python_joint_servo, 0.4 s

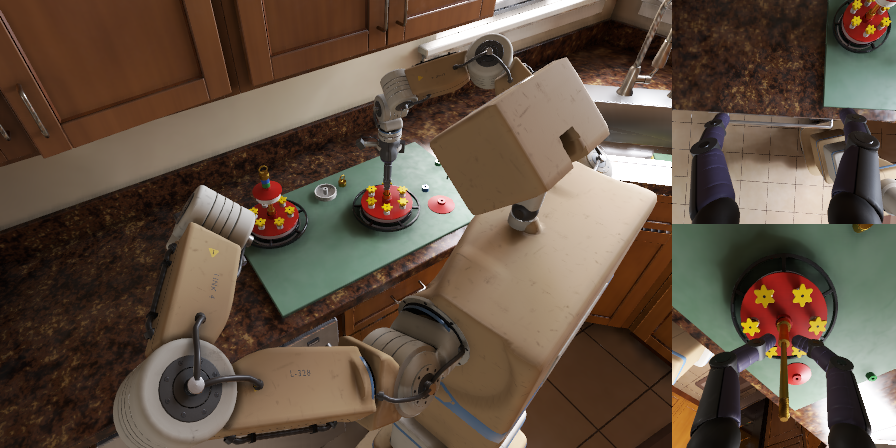R joints 121 17 -134 82 -60 33 -154, 464 -246 127, 0 0 -100, 59 -81 0, 18, tips 0 -18 146, 0 17 146. L joints 156 56 -125 120 -73 18 -129, 407 351 294, 46 -8 -88, -17 -98 0, 126, tips 0 75 146, 0 -74 147. Torso joints 563. Base. Camera -127 521 917, 52 -49 -70, -72 -70 -4
right.servo_j([2.114, 0.289, -2.346, 1.428, -1.040, 0.584, -2.680])
right.gripper.move(0.018)
right.move_thumb(0.000, -0.018, 0.146)
right.move_index(0.000, 0.017, 0.146)
left.servo_j([2.727, 0.981, -2.188, 2.092, -1.281, 0.318, -2.244])
left.gripper.move(0.126)
left.move_thumb(0.000, 0.075, 0.146)
left.move_index(0.000, -0.074, 0.147)
torso.move(0.563)
base.move(0.000, 0.000, 0.000)

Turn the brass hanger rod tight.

right.servo_j([2.115, 0.289, -2.348, 1.428, -1.036, 0.585, -2.695])
right.gripper.move(0.013)
right.move_thumb(0.000, -0.013, 0.146)
right.move_index(0.000, 0.013, 0.146)
